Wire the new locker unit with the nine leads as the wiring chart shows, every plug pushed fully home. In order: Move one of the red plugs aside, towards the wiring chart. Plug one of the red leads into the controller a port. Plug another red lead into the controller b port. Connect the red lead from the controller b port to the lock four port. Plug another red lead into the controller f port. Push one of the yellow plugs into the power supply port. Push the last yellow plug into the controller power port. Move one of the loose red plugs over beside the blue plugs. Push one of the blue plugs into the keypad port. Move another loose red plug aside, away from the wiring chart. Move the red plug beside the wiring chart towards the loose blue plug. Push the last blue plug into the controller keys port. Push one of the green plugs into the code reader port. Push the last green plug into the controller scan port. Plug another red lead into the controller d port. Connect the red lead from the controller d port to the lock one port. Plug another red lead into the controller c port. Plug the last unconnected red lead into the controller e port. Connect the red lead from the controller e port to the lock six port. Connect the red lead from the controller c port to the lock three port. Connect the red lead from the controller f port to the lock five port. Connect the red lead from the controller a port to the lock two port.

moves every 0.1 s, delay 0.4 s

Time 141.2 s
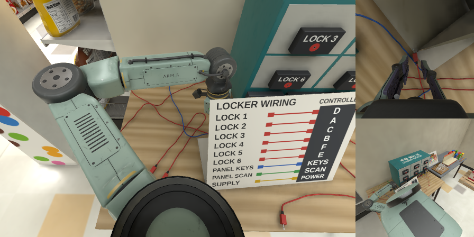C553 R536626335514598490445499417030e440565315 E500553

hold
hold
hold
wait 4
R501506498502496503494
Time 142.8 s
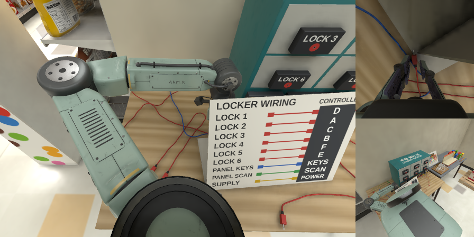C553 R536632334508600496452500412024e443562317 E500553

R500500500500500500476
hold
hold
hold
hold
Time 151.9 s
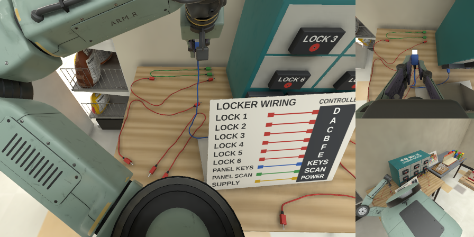C553 R515563359507581558600494497016e430541292 E500553

hold
hold
R499500500
R498500500 B499499500
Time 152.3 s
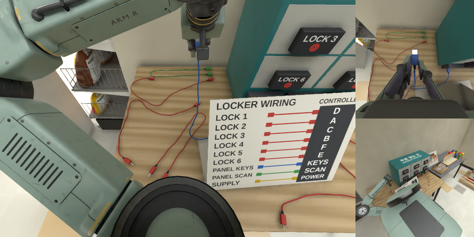C553 R515563359507581558600494497016e430541292 E500553

R498500501 B499497500
R497499501 B499496500
R496500502 B498496500
R495500502 B498496500
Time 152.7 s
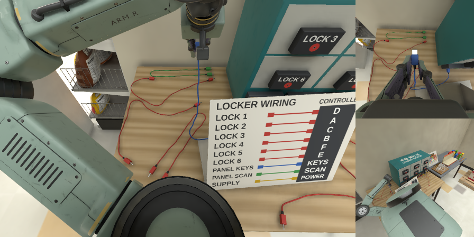C553 R515563359507581558600494497016e430541292 E500553

R494500502 B498495500
R493500503e496502495 B497493500
R493500504e496501494 B497492500
R492499503 B496492500
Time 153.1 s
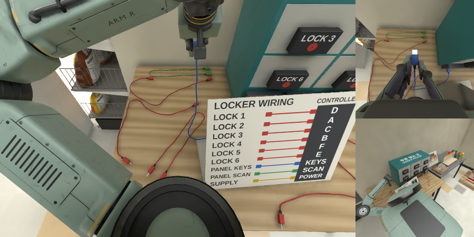C553 R513563359507581558600494497016e429542292 E500553

R491500504 B496492500
R490500504 B496491500
R489500504 B496490500
R489500505 B495489499
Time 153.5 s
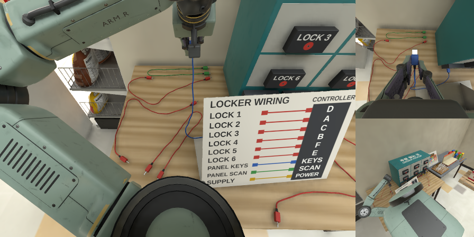C553 R510563361507581558600493497016e428543290 E500553

R488500505 B495488499
R488500505 B495488500
R487500506 B494487500
R485500506 B494487500
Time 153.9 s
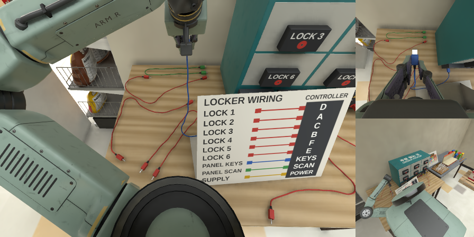C553 R506563362507581558600494497016e426545288 E500553

R486500505e495504493 B494487500
R485500506e495503492 B494486500
R485500506 B494485500
R484500506 B494485500
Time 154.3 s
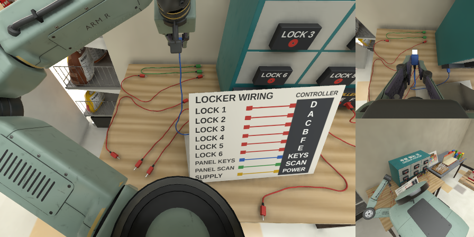C553 R501563365507581558600494497016e424547287 E500553

R484500507500499500500 B493485500
R484500507 B493485500
R484500506 B493484500
R483500507 B493484500
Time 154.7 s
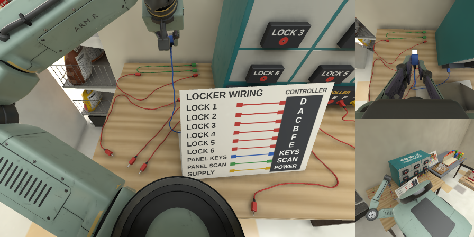C553 R493563367507581558600494497016e422550283 E500553

R483500507 B493484499
R484499507e496503494 B493484499
R483500507e497502494 B493484500
R484500506 B493484500
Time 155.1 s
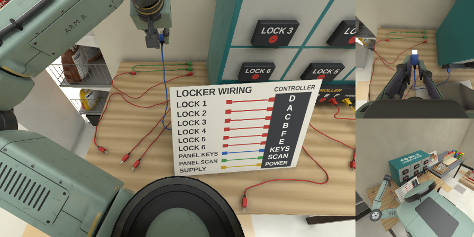C553 R487563370507581558600493498016e420552282 E500553

R483500506 B493485500
R484500507 B493485500
R484500507 B493485500
R485500506 B494485500
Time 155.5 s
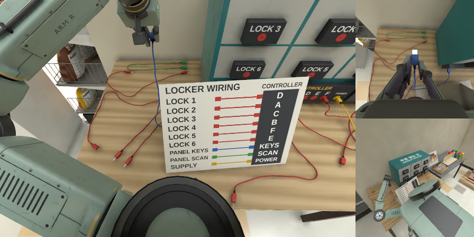C553 R480563373507581558600493498016e419554280 E500553

R484500506 B494485500
R485500506e498501496 B494485500
R486500506 B494486499
R485500506 B494486500
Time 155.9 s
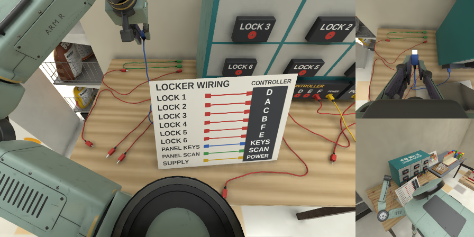C553 R473563376507581558600493498016e418557279 E500553

R486500506 B494487500
R486500505501499500500 B494487500
R488500504 B495488500
R488500505 B495489500
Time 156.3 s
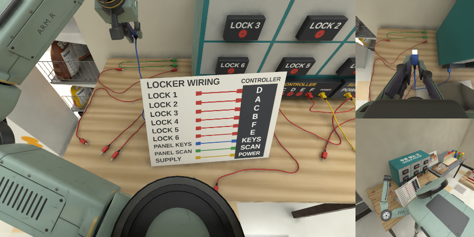C553 R465563379507581558600494498016e418558278 E500553

R488500505 B495489500
R489500504 B495490500
R491499504 B496490500
R491500504e500498499 B496491499
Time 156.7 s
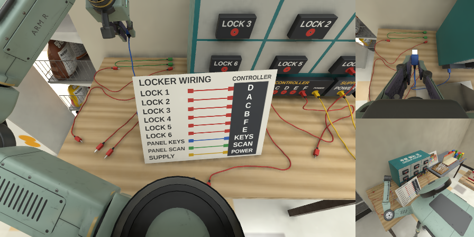C553 R460563381506581558600494498016e417560278 E500553

R492500504e500498499 B497492499
R493499502500500500500e500499499 B497493500
R493500503 B497494500
R494501503 B497494500
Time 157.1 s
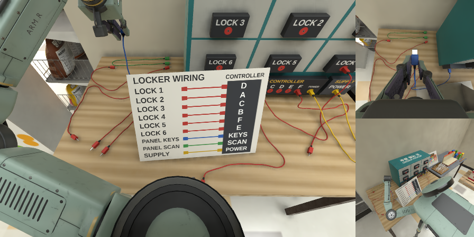C553 R455563383506581558600494498016e417561278 E500553

R495500502 B498495500
R496500501 B499496500
R497500501 B499497500
R498500501
